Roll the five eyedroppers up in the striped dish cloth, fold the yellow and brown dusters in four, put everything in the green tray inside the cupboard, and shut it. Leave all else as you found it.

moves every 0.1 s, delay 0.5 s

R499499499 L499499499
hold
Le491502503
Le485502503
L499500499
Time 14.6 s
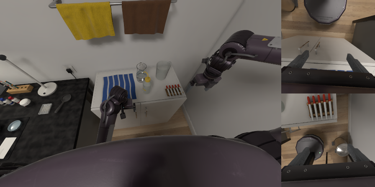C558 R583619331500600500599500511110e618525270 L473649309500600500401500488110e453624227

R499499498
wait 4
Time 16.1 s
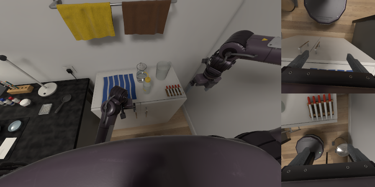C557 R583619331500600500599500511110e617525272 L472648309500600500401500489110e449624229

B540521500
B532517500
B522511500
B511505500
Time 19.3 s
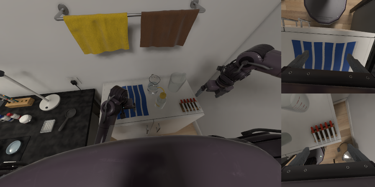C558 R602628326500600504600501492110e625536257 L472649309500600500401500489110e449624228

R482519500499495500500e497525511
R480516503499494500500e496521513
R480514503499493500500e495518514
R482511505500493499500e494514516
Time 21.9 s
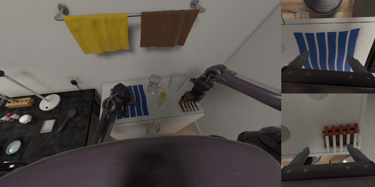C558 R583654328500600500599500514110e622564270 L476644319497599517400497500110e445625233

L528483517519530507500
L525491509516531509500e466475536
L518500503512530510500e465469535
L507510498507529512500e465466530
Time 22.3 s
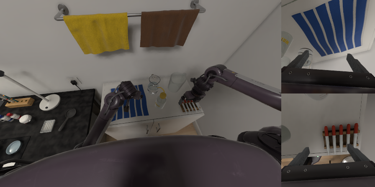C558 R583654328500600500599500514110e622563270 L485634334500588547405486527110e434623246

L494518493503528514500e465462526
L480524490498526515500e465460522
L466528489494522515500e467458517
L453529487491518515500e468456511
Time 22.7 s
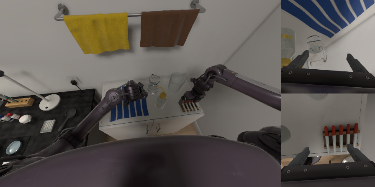C558 R583654328500600500599500514110e622563269 L498627343516573567427463558110e418614261

L442526485488513515500e471456506
L434522484486509514500e474458501
L430517482484505513500e477461498
L431510480484501512500e480464496
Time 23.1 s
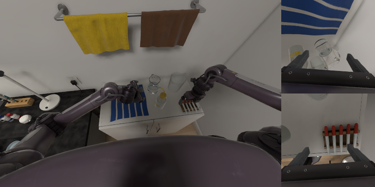C558 R583654328500600500599500514110e622563269 L496634341529574561466449579110e402598273

L434505478485499510500e484468493
L440501477485497508500e484472490
L447497477486495506500e488478490
L455495478488494505500e491482491
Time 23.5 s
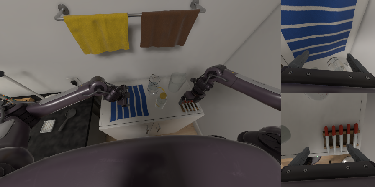C558 R584654328500600500599500514110e622563269 L472646335521588541495459591110e389579275

L463495480490495503500e492483491
L471495483492496502500e494486493
L479496487494496502500e497493496
L487497491496497501500e499497498
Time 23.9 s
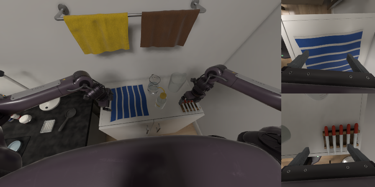C558 R584654328500600500599500514110e622563269 L444649326507598519499481598110e380564270

L494498495e501498501
L498499497499500500500
L500499499
hold
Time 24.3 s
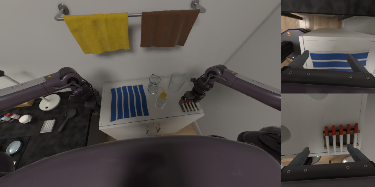C558 R584654328500600500599500514110e622563269 L426647317501600503491497600110e375556265

hold
hold
hold
L500499498
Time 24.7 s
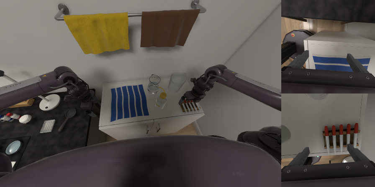C558 R584654328500600500599500514110e622563269 L423646315500600500489500599110e375555264

hold
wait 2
R500503499500500500460
R499506499500500500460
R499508498500499500460
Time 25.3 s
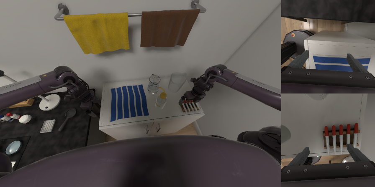C558 R584654328500600500599500514110e622563269 L423646315500600500489500599110e375555264

R500508498
R500508499
R499507499501500500460
R499507499501500500460
R500508498500500500460
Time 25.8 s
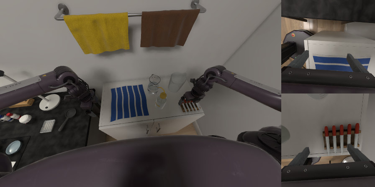C558 R583656328500600500599500514110e622564269 L423646315500600500489500599110e375555264

R500508498500500500460
R499507499500500500461
hold
hold
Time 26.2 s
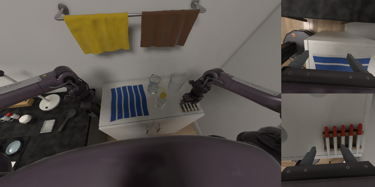C558 R583660328500600500599500515070e622565270 L423646315500600500489500599110e375555264

R500499499
hold
hold
hold
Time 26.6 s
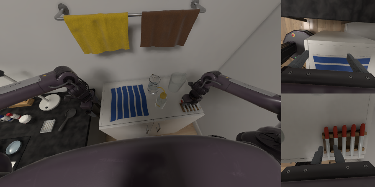C558 R583663327500600500599500515030e621566270 L423646315500600500489500599110e375555264

hold
hold
R499498498
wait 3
R500505500
R500510500
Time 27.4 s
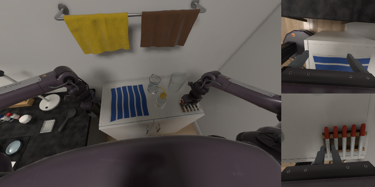C558 R583663327500600500599500515018e621567270 L423646315500600500489500599110e375555264

R500511499
R500510499501501500500
R500510499
R500508499
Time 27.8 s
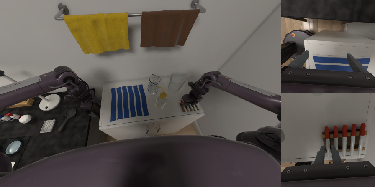C558 R583663327500600500599500515018e621566270 L423646315500600500489500599110e375555264

R499504499
hold
hold
R500499499500500500497
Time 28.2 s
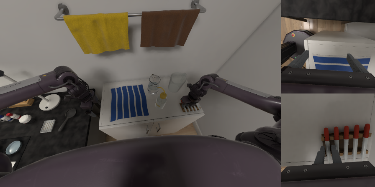C558 R583668327500600500599500514018e621568271 L423646315500600500489500599110e375555264

hold
hold
R500499499500500500497
hold
R500499499500500500497
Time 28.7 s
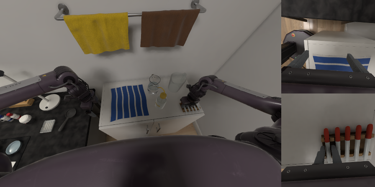C558 R583670327500600500599500514018e620569271 L423646315500600500489500599110e375555264

hold
hold
hold
hold
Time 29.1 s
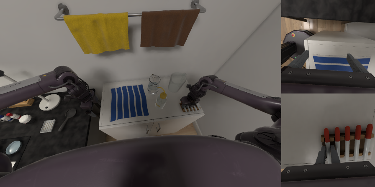C558 R583670327500600500599500514013e620569271 L423646315500600500489500599110e375555264

R500490499
R499480498
R495474494500497500500
R489473489500494500500
R480475481500492500500
R471479473500491500500
R466483472500490500500
R466487473500489500500
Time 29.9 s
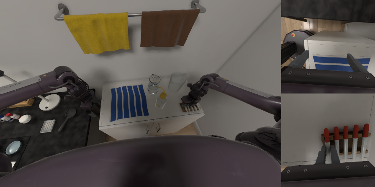C558 R583666327500600500599500514013e621568270 L423646315500600500489500599110e375555264

R469490475500487500500
R472492478500484500500e495503511 L500500499
R474493480500483500500e493500515
R473494481499483500500e491502519
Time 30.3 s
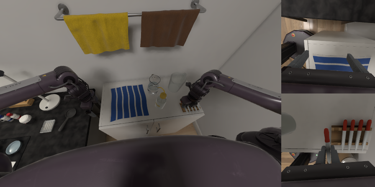C558 R575655320500600500597500525013e623564268 L423646315500600500489500599110e375555264

R472496484499483500500e489502523
R470497488500483500500e484502528
R464498491500483500500e477501536
R459500494500484500500e469499543
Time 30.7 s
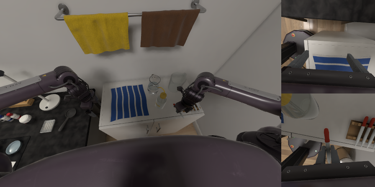C558 R561651309500600501590500544013e621565271 L423646315500600500489500599110e375555264

R457501496500484500500e463494545
R456501497500483500500e458490544
R457501498500483500500e455487540
R459501498500483500500e455486534
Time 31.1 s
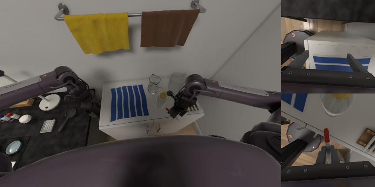C558 R549649303500600500575500566013e616566280 L423646315500600500489500599110e375555264

R458502503500484501500e451482529
R457504509500485501500e448479525
R459505518500486500500e453484519
R461505526500487500500
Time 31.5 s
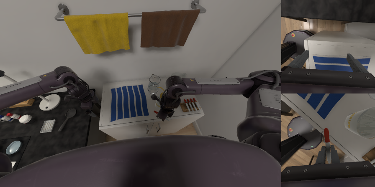C558 R530650301500600500556500583013e601564299 L423647315500600500489500599110e375555264

R464506531500488501500
R467507533500489501500
R470508535500489501500
R471509535500489500500
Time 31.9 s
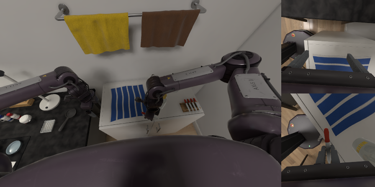C558 R511651303500600500534500594013e579556313 L423647315500600500489500599110e375555264

R473511535501489500500e462502500
R475512534501489501500e464503498
R479512530501490501500e468506496
R482512523500491501500
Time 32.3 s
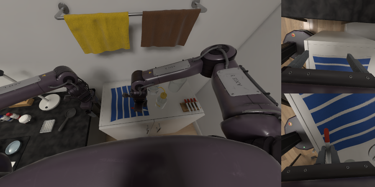C558 R495654316500600500515500599013e562555317 L424646315500600500489500599110e376555264

R487513518501493500500
R490515514501496500500
R492518510500497500500
R494518509
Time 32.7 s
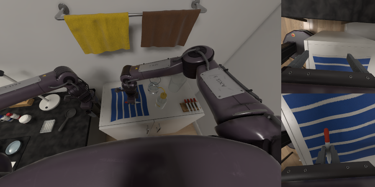C558 R483659332500600500498500600013e547556317 L424647315500600500489500599110e376555264

R496516506501498501500
R498512504
R499505502
R500501500500500500500
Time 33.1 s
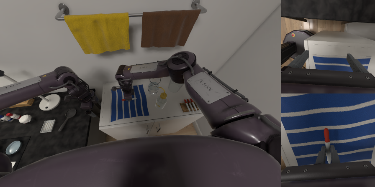C558 R476666341500600500487500599013e535560314 L424647315500600500489500599110e376555264

R502499499
hold
hold
hold
